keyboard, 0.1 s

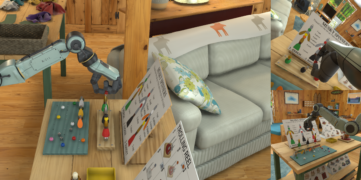R -74 811 1537, -1 100 0, 100 1 7, 3, tips 22 38 128, 25 68 131, 8 52 81, -13 50 72. Camera 1865, 2 45 89, 100 -5 0

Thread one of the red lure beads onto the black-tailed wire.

> f11 x3
